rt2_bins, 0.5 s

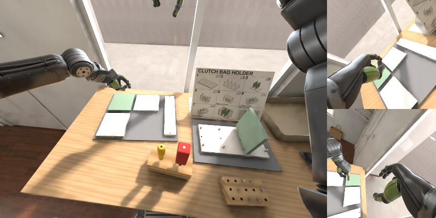R 600 -7 547, 17 23 -96, 52 81 28, 56, tips 15 12 125, 23 82 125, 6 82 125, -10 40 66, -21 39 59. L 541 205 241, 0 0 -100, -94 34 0, 0, tips 33 -78 95, 29 -110 121, 5 -40 64, -10 -37 59, -22 -37 55. Base. Head 0 47. Camera 104 1 610, 68 0 -74, 0 -100 0

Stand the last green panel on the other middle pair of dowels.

0 128 129 128 128 128 128 107 128 128 128 128 128 128 128 128 128 128 128 128 128 128 128 128 128 128 128 128 128 255 128 128 128 128 128 128 128 128 128 128 128 128 128 128 128 143 234 143 128 128
